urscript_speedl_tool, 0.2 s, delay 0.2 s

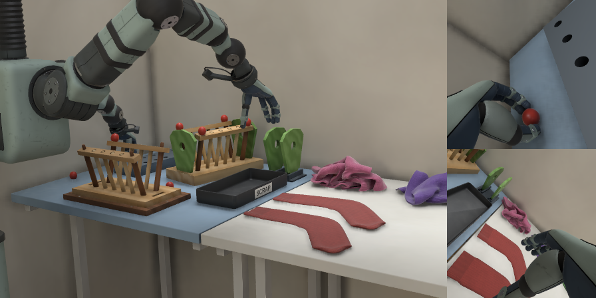R 72 279 1592, 0 100 -1, 72 1 70, 81, tips 13 -10 103, 18 89 104, 3 90 105, -11 90 102. L -357 512 2281, 0 100 1, -24 1 -97, 25, tips 13 -19 105, 20 -57 105, 5 -58 105, -8 -34 55. Base. Camera 531, -1 21 98, 100 4 0

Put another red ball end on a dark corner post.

speedl(in_tool([0.000, 0.000, 0.000, 0.00, 0.00, 0.00]), a=5) # right
rq_move(0) # right
set_thumb([0.000, 0.000, 0.000]) # right
set_index([0.000, 0.000, 0.000]) # right
set_middle([0.000, 0.000, 0.000]) # right
set_ring([0.000, 0.000, 0.000]) # right
speedl(in_tool([0.000, 0.000, 0.000, 0.00, 0.00, 0.00]), a=5) # left
rq_move(198) # left
set_thumb([0.000, 0.011, 0.000]) # left
set_index([0.000, -0.011, 0.001]) # left
set_middle([0.000, 0.012, 0.003]) # left
set_ring([0.000, 0.000, 0.000]) # left
set_base([0.000, 0.000, 0.00])
